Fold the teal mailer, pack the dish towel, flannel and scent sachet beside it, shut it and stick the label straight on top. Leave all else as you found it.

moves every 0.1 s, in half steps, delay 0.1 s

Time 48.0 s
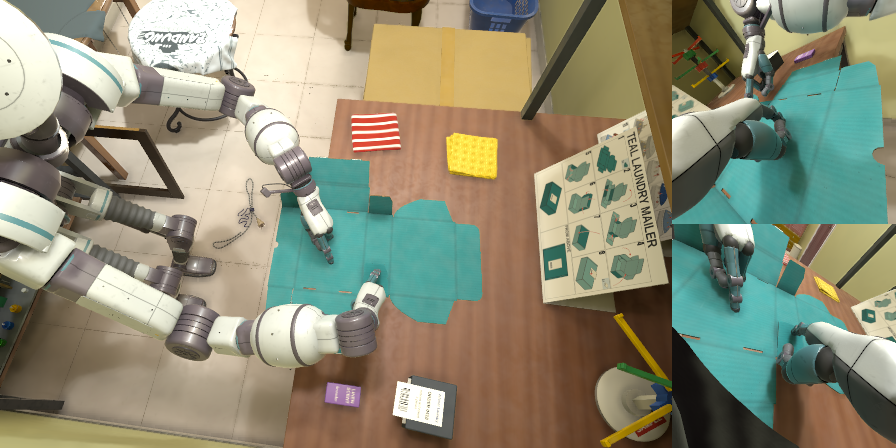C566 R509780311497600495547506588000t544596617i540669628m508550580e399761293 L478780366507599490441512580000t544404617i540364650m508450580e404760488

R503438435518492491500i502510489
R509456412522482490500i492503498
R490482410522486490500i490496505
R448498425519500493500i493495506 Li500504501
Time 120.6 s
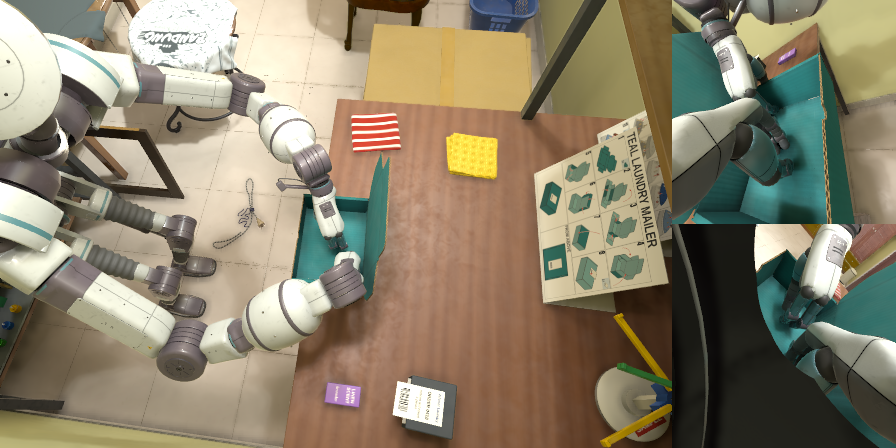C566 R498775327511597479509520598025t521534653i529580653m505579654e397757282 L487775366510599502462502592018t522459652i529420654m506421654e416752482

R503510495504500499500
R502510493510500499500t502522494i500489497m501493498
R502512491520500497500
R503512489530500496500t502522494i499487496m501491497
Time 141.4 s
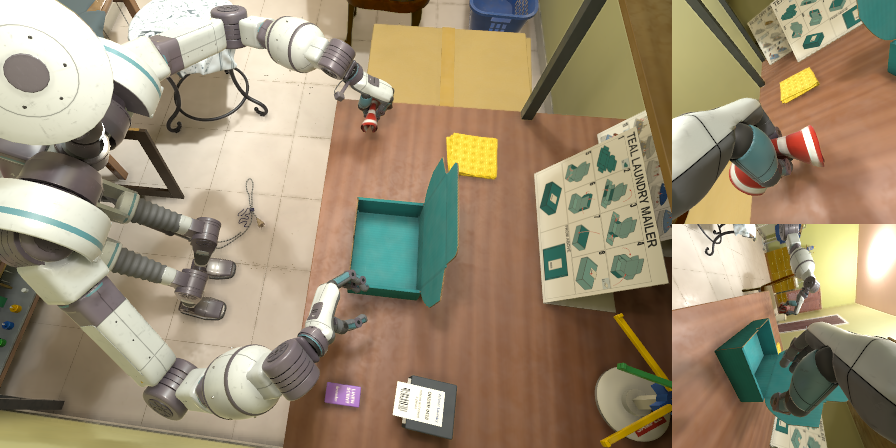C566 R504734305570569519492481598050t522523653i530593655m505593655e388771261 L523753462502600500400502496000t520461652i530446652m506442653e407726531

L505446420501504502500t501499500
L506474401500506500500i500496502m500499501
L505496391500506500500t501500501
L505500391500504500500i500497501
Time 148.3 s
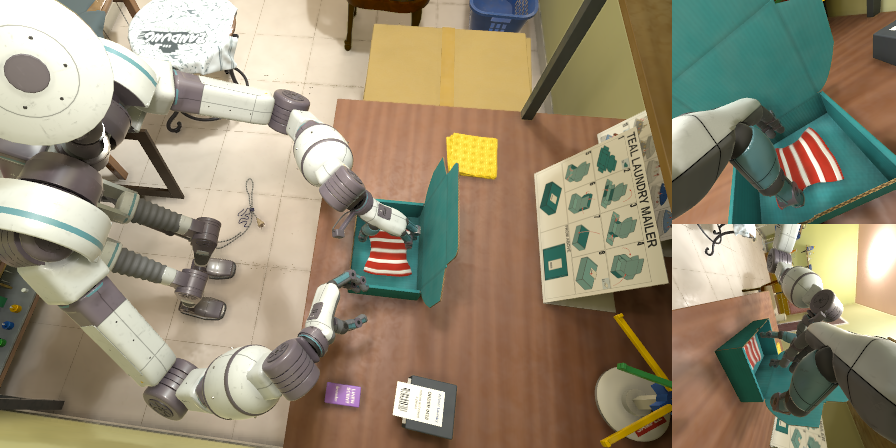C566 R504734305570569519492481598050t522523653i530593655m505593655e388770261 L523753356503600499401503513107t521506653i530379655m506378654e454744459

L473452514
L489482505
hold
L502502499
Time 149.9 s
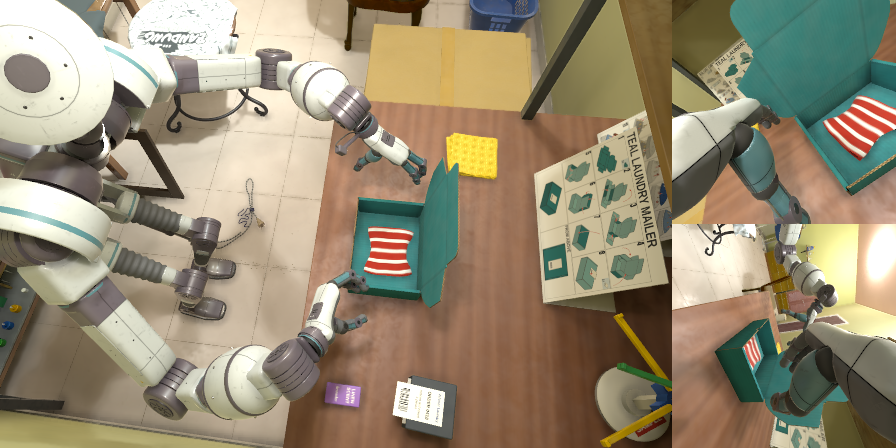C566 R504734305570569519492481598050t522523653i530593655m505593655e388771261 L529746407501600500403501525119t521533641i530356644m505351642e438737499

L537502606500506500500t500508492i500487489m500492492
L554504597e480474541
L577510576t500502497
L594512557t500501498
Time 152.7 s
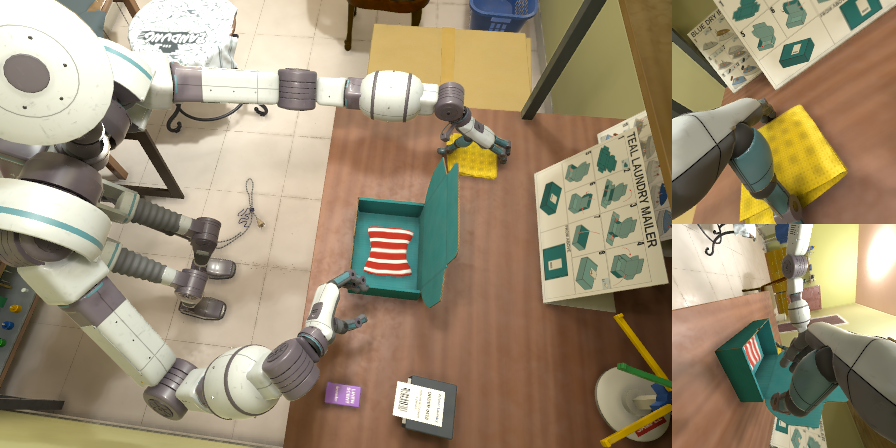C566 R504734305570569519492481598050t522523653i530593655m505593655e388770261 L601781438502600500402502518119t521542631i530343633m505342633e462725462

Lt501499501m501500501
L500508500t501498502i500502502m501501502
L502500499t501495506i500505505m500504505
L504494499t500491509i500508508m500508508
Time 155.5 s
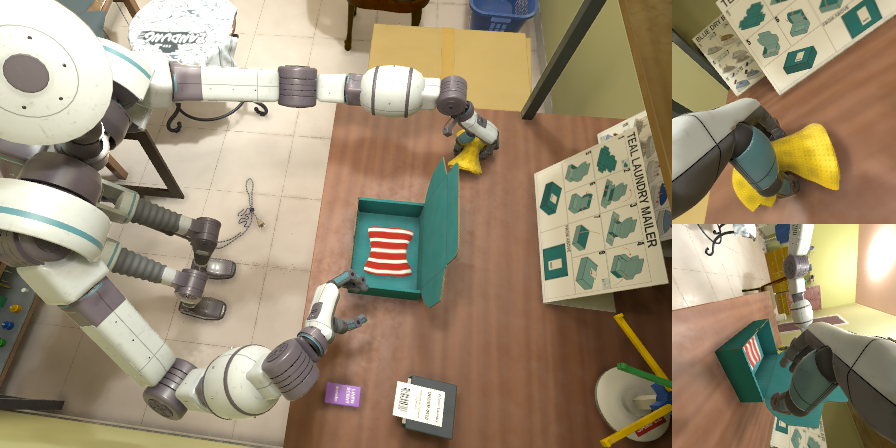C566 R504734305570569519492481598050t522523653i530593655m505593655e388770261 L601775438501600500402501518046t521486653i530423655m506418655e463723463

Lt500486500i500504500m500505500
Lt500486500m500505500
Lt501485500
Lt501484500
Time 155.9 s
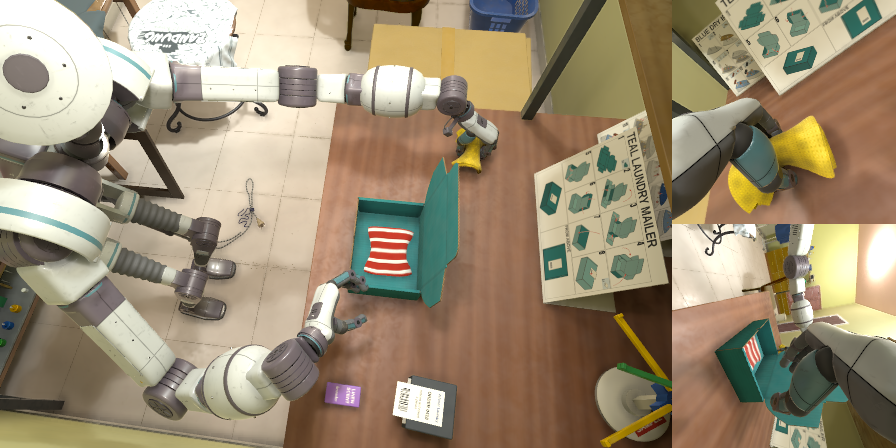C566 R504734305570568519492481598050t522523653i530593655m505593655e388770261 L601775438501600500402501518031t521477654i530426655m506425655e463723462

Lt501483499
Lt500490499i500502500m500501500
Lt501485496i500510497m500506498
L502512499t503475492i500518494m500511496
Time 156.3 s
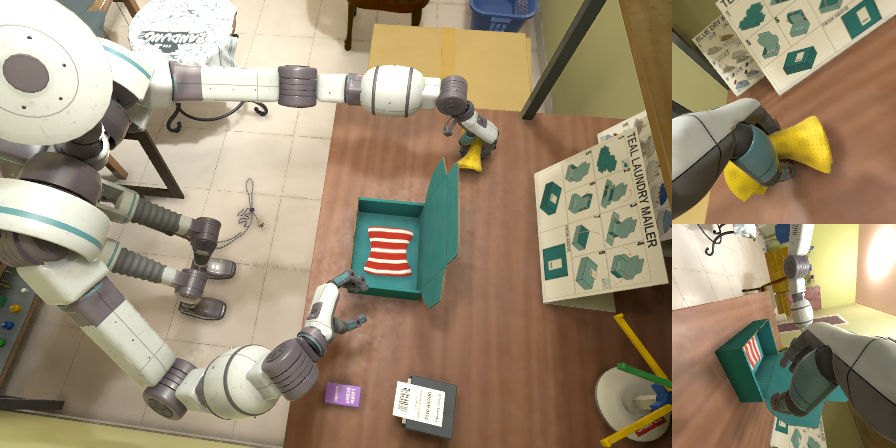C566 R504734305570569519492481598050t522523653i530593655m505593655e388770261 L601775437501600500402501518019t521467654i530427655m506426655e463723462

L502478499t503473491i499518493m500511496e500490515
L502430499t502484495i499510496m500506498
L498388501t501491498i499507498
L494382500t502495499i500506499m500500501
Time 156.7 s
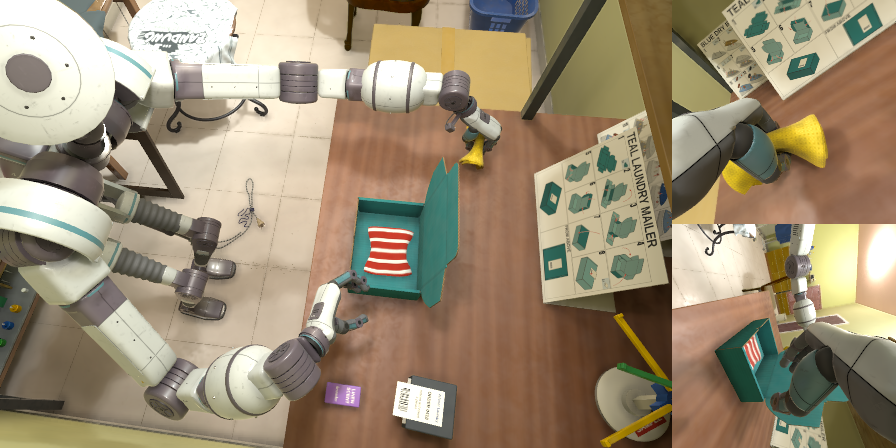C566 R504734305570569519492481598050t522523653i530593655m505593655e388770261 L601764438502600500402502518000t521450650i529437652m506437651e463719466

L472396497498502501500t501498500i500505499
L445416494499504502500t501500501i501504500m500500502
L415448492501506502500t501502501i500502500m500499501
L398474491t501502501i500501500m500500501e448538589
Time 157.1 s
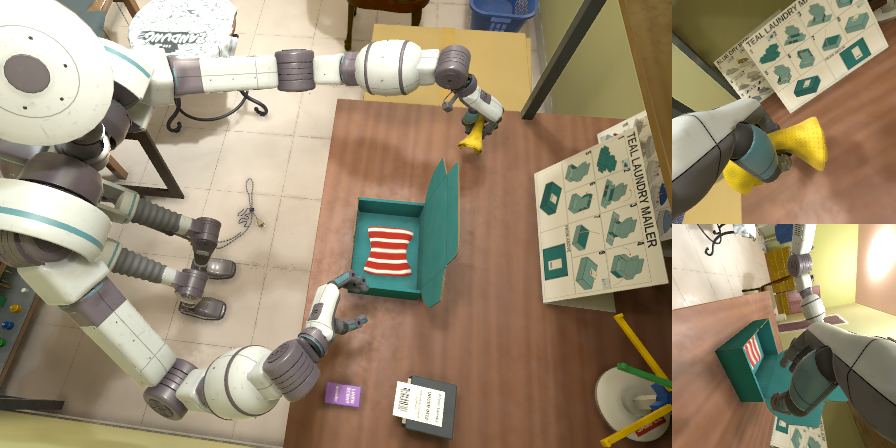C566 R504734305570569519492481598050t522523653i530593655m505593655e388770261 L591746436502600500402502520000t521454652i530438654m506437653e459720477

L385496490499506502500e441540589
L382502487499506504500t500501501m500500501
L384500486499506504500t500502501i500500501
L386502486499506504500
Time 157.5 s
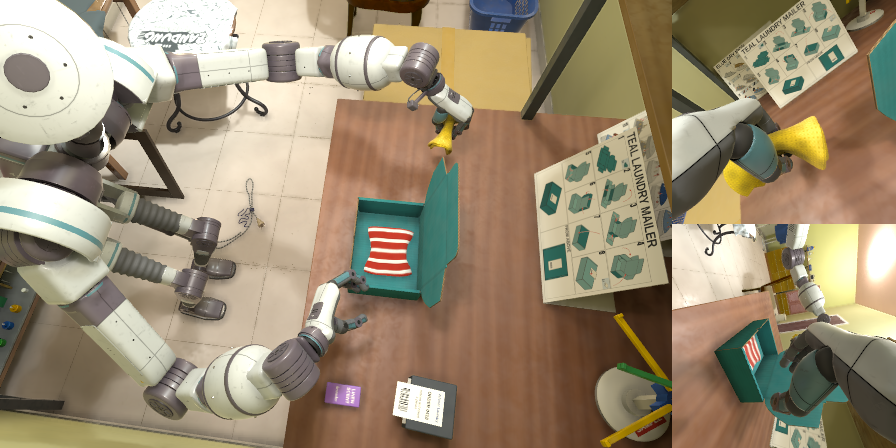C566 R504734305570569519492481598050t522523653i530593655m505593655e388770261 L568745434503600500403502524000t521457653i529437654m506436654e446728494

L386502486499506502500m500501500
L386502484499506502500t500499500i500502499e446514560
L392502470499506504500e456510545
L401502450e471510524
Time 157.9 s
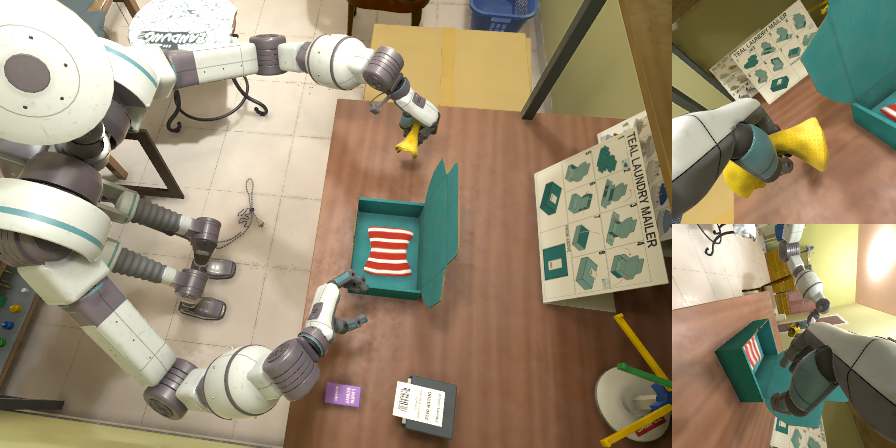C566 R504734305570569519492481598050t522523653i530593655m505593655e388771261 L545745430503600500404503527000t521458653i530438654m506437654e435731506

L423504424499500504500
L447506405501496504500
L470504390501494502500
L483502386501494502500
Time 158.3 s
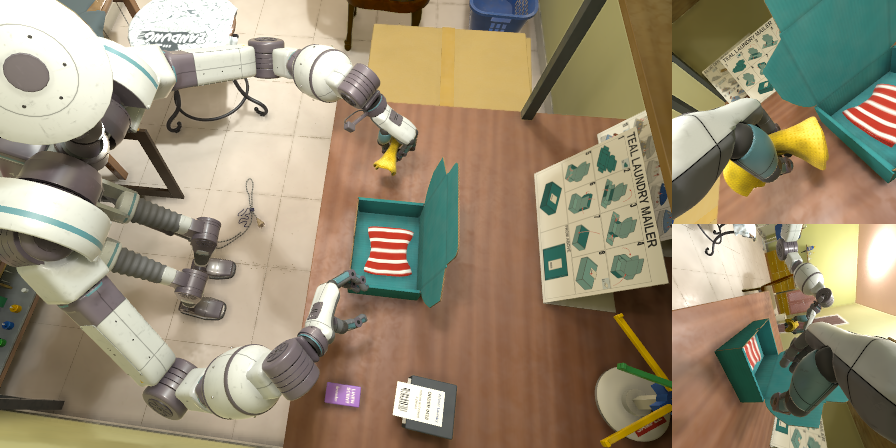C566 R504734305570569519492481598050t522523653i530593655m505593655e388770261 L533746415502600500403502526000t521458653i530438654m506437654e435734504

L489502385499494502500
L492500386500494500500e548512416
L492500386500492500500e545508415
L492502386500492500500e542508412
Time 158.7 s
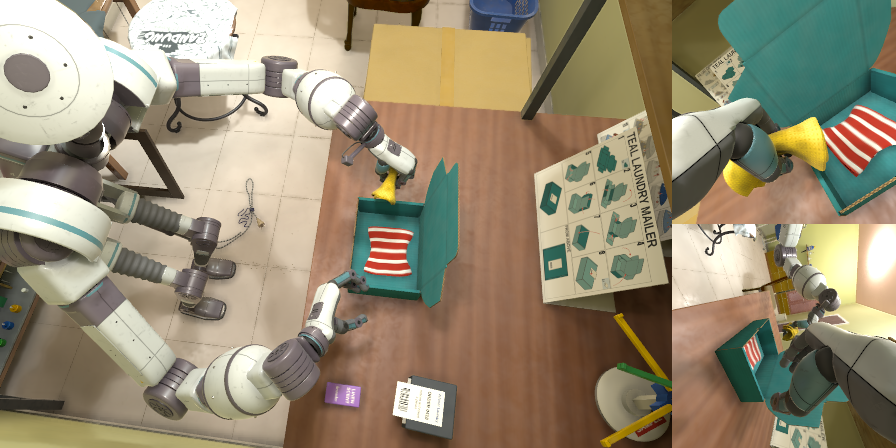C566 R504734305570569519492481598050t522523653i530593655m505593655e388770261 L531746388501600500402501520000t521458653i530438654m506437654e447738483

L491502384500492500500e539508406
L492502386500494500500e536506405
L492500386499494498500e534502404
L492500388499492498500e529500403
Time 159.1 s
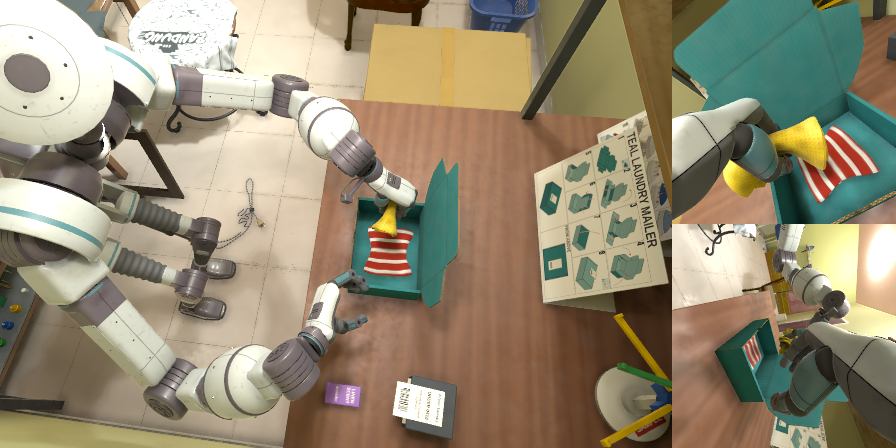C566 R504735305570569519492481598050t522523653i530593655m505593655e388771261 L529746365501600500401501515000t521458653i530438654m506437654e455739464

L494500419
L498498463
hold
L499500504
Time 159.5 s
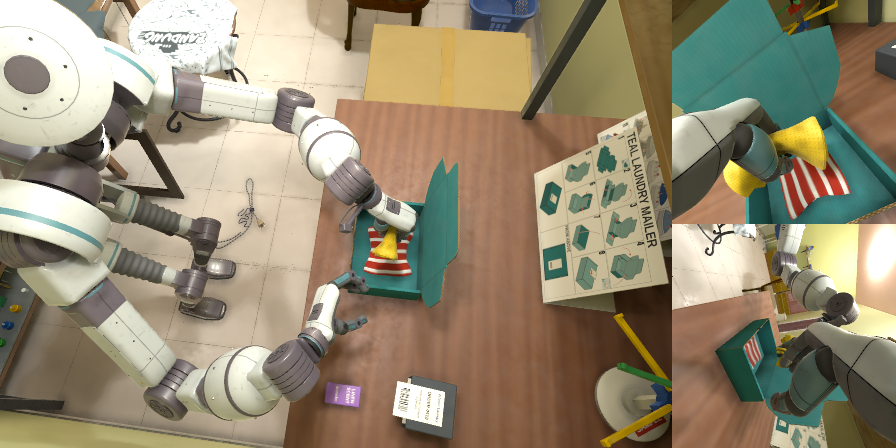C566 R504734305570569519492481598050t522523653i530593655m505593655e388771261 L529746354502600500401502513000t521458653i530438654m506437654e458739454

hold
hold
hold
hold
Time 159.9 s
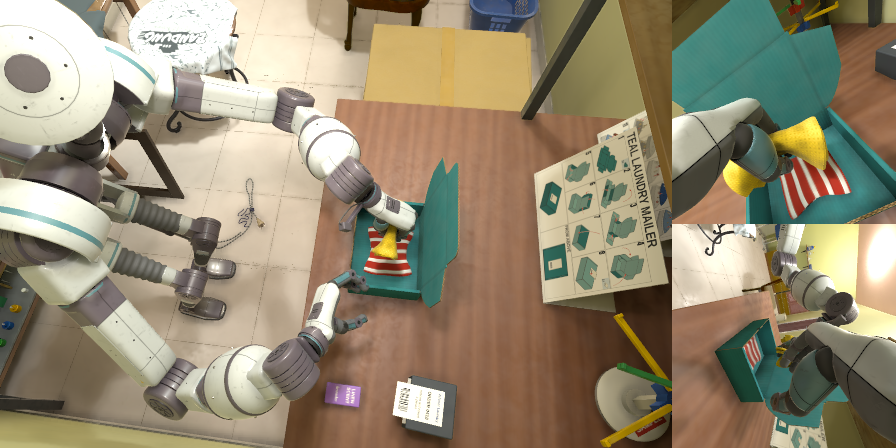C566 R504734305570569519492481598050t522523653i530593655m505593655e388771261 L529746354502600500401502513000t521458653i530438654m506437654e457739454

hold
hold
hold
hold
L500540500
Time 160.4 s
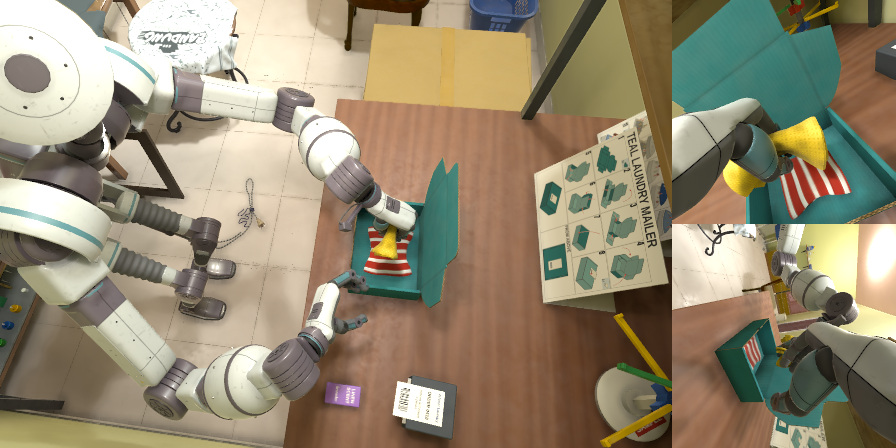C566 R504734305570569519492481598050t522523653i530593655m505593655e388771261 L529746354502600500401502513000t521458653i530438654m506437654e457739454

L500578500
L500598500
L500584500e476532511
L500568500e482524511
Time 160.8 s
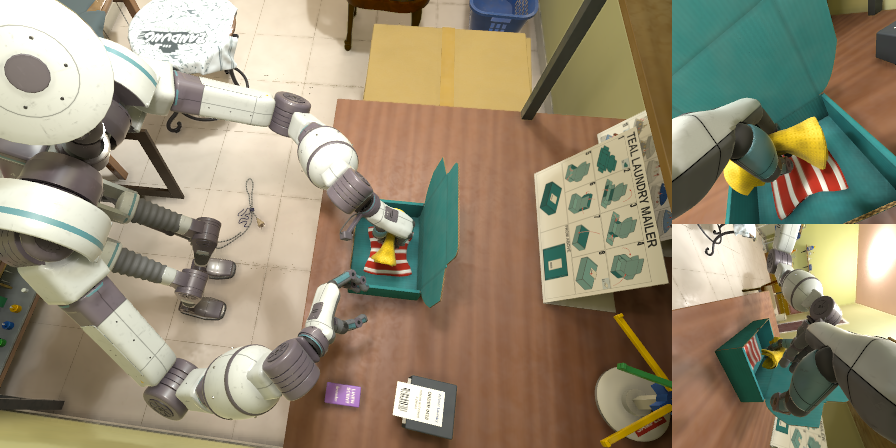C566 R504734305570569519492481598050t522523653i530593655m505593655e388770261 L529763354501600500401501513000t521458653i530438654m506437654e453747456

L500550500e486518508
L498530501
hold
hold
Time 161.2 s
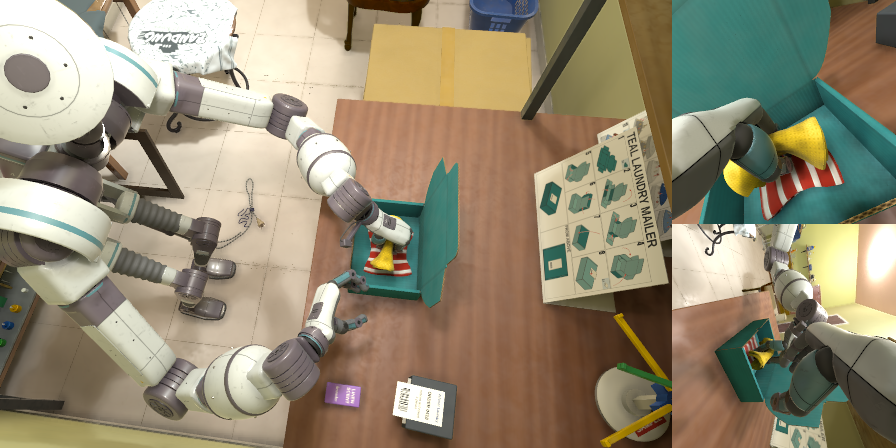C566 R504734305570569519492481598050t522523653i530593655m505593655e388770261 L529770354502600500401502513000t521458653i530438654m506437654e451749457

hold
hold
hold
L502498501
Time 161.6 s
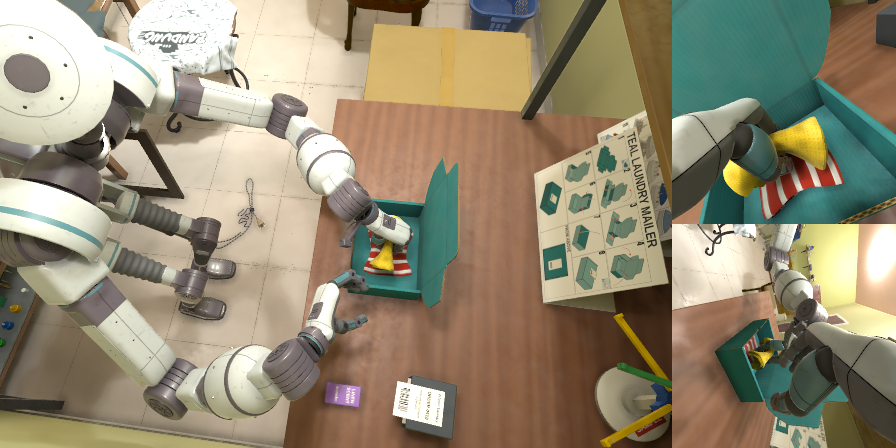C566 R504734305570569519492481598050t522523653i530593655m505593655e388770261 L529770354502600500401502513000t521458653i530438654m506437654e451749457

hold
hold
hold
hold
hold
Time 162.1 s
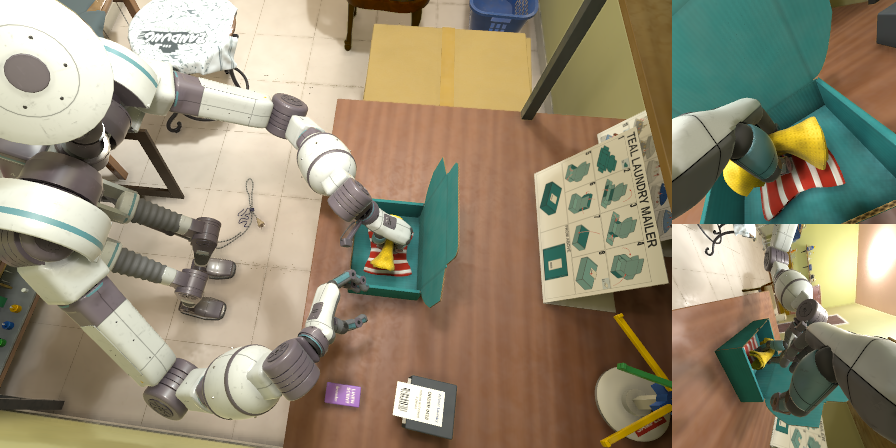C566 R504734305570569519492481598050t522523653i530593655m505593655e388770261 L529769354502600500401502513000t521458653i530438654m506437654e451749457

hold
Lt500502500i500497501m500497501
Lt500517503i501479505m499482504
Lt500537502i501455503m499459503
Lt501541499i500455500m500449499
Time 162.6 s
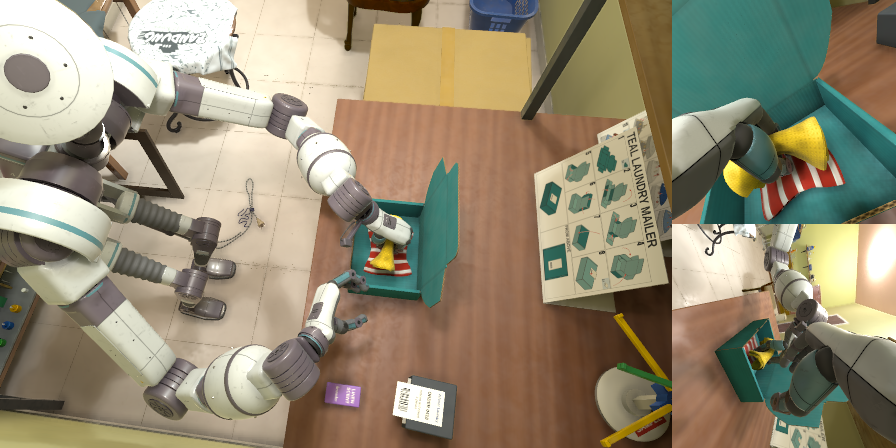C566 R504734305570569519492481598050t522523653i530593655m505593655e388770261 L529769354502600500401502513024t521469655i530423658m505425657e451749457

Lt501534496i499467496
Lt501523495i499473493m501481496
Lt500512497i500478493m500494498
Lt500499500i500491496
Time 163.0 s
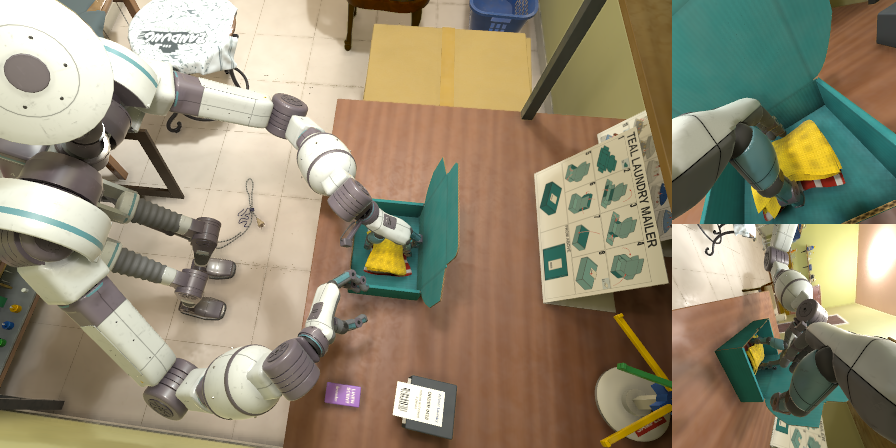C566 R504734305570569519492481598050t522523653i530593655m505593655e388770261 L529769354502600500401502513106t522509652i529383657m506381655e451749457

Lt500493502i500501500m500501500
Li500506502m500499500
hold
hold
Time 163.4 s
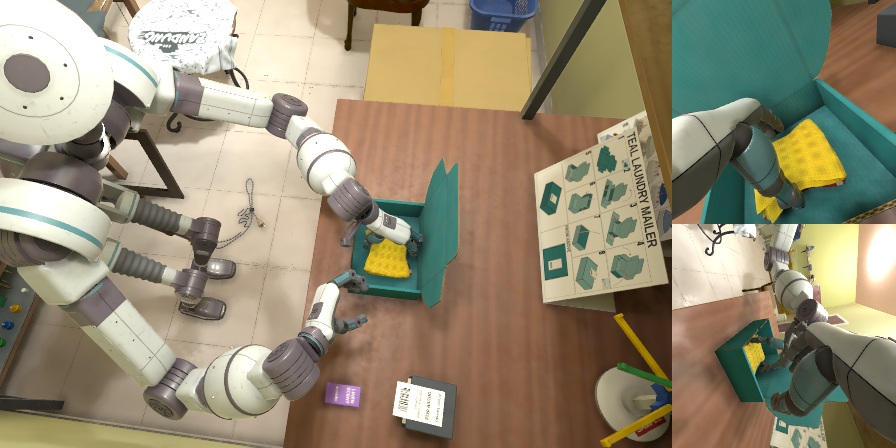C566 R504734305570569519492481598050t522523653i530593655m505593655e388770261 L529769354502600500401502513108t522506653i529377654m506379654e451749457

Rt500499500i500501500m500501500 L488456501
Rt500496500i500504500m500504500 L477414506
R499500498500502500500t500492500i500508500m500508500 L463392516e522464511
R496502495502506501500t500490500i500510500m500510500 L455406527e515466523
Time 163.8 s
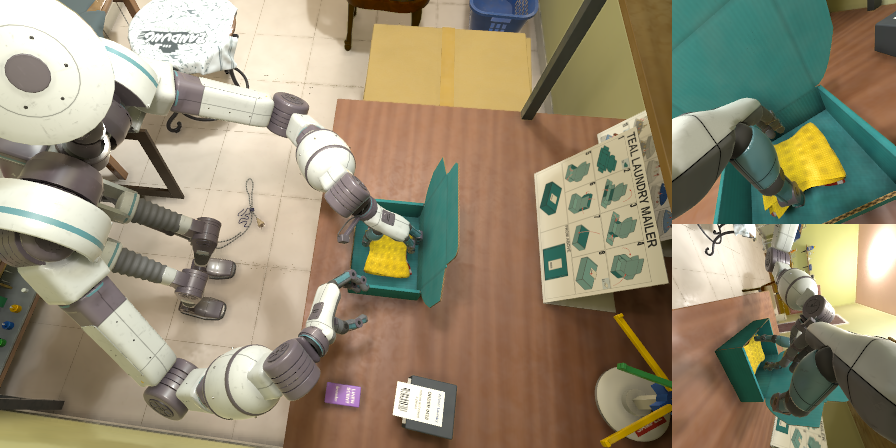C566 R504734305570569519492481598055t521521653i530596655m505596655e388771261 L526758355502600499401502513106t522505653i529378655m505379654e453745458

R496506487506516507500t500489500i500511500m500510500 L467432540500504500500
R496510476508526512500t500489500i500511500m500510500 L485462550500506500500
R494514471511532516500t500489500i500511500m500511500 L498484554500508500500
R493514469511534516500t500489500i500510500m500511500 L502492553499508498500
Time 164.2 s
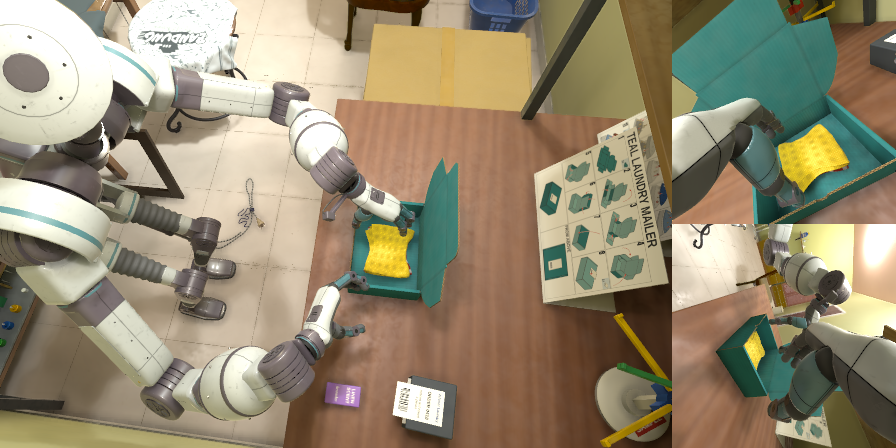C566 R503736301568572513506477597082t521507653i530610655m505609655e384772260 L520746363503600499401503516106t522505653i530378655m505379654e452742467

R493516467511534516500t500489500i500510500m500511500 L504496551499508498500
R495514466511534516500t500489500i500508501m500511500 L504496551499508498500
R495514466512534515500t500490499i500510500m500511500e484514509 L506494550499508498500
R495514466511534516500t500492498i500507498m500508499 L506496550499508498500
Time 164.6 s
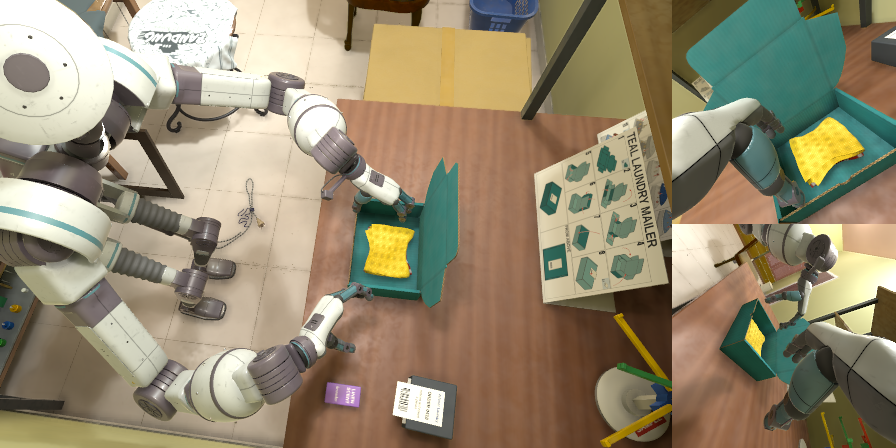C566 R502739293561579503532472590112t521492653i530624655m505624655e379774261 L521745374505600499402505522106t522505653i530378655m505379654e448742477

R493516469511534516500 L504496551499508498500e481490553
R495514468511534516500i500503499 L504496551499508498500
R495514466511534516500 L506494550499508498500
R497514466511534516500 L505496548499508498500
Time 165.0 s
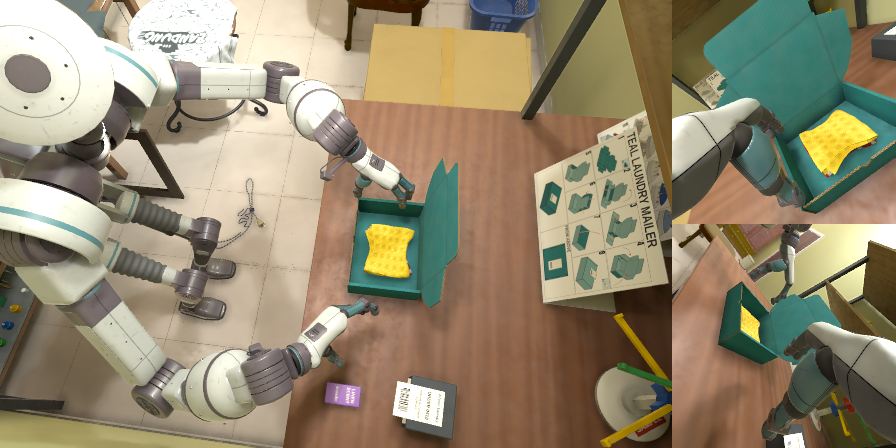C566 R500743286551586496556470577119t521486652i530626655m505630654e377776262 L522744384506600498404507527106t522505653i530378655m505379654e444740488

R495516466511532516500 L504496551499508498500
R495516466511532516500e499506513 L504496551498508499500
R495514466510534514500 L504496551498508499500
R497514466510534514500 L506496550499508496500
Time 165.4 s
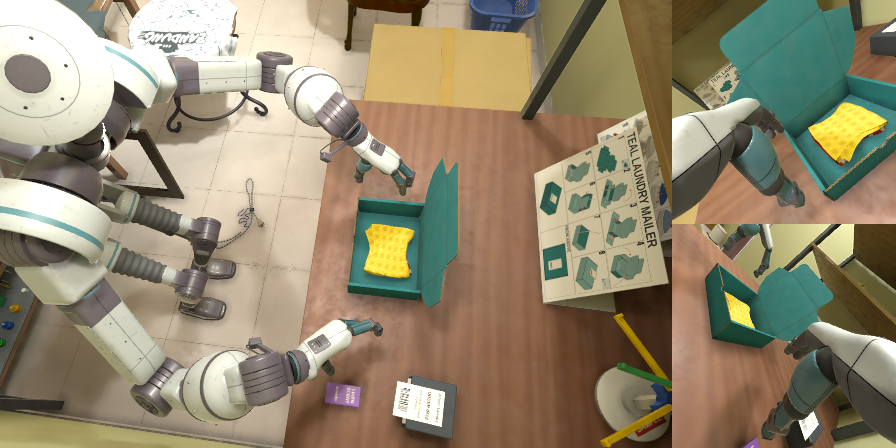C566 R499746280541591493574471561119t521486652i530628654m505630654e376777263 L523743393507600497406508532106t522505653i530378655m505379654e440739495

R497516466509534516500 L506496550499508496500
R497514466509534516500 L505496548499508498500
R495514466511534516500 L504494551499508498500
R495516466511534516500 L504494551499508498500
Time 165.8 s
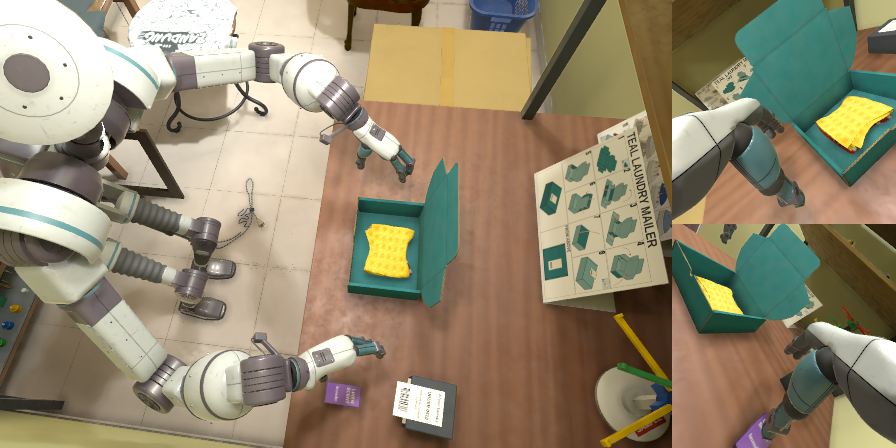C566 R497750272527596491590478536119t521486652i530628654m505630654e377778265 L524742405509599496408510538106t522505653i530378655m505379654e433736506

R496514464511534516500 L504494551499508498500e472480543
R496514464511534516500 L506496550499508498500
R496516464511534516500 L506496550498508499500
R496518464509534516500e519498507 L505496548498508499500
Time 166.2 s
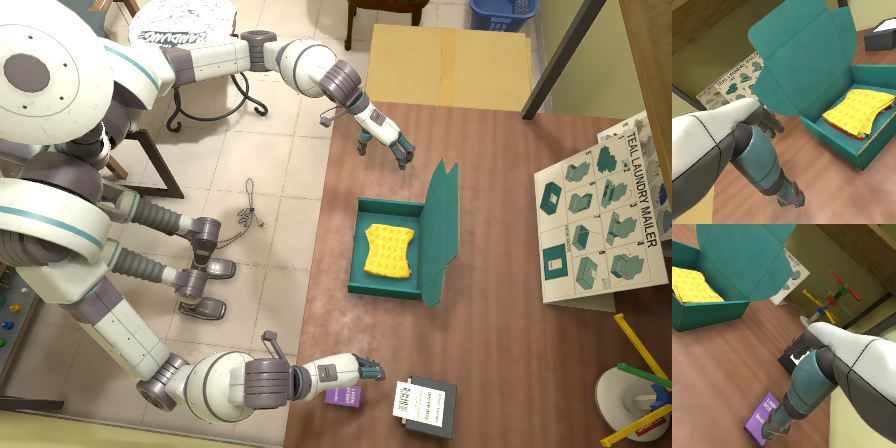C566 R496753264514599495598486511119t521486652i530628654m505630654e380778266 L525741416511599495411512544106t522505653i530378655m505379654e427733514

R496528464509532516500 L505496548499506498500
R497542466508530514500 L504498546499506498500
R498566478507520509500 L502498531
R499578490 L500498515
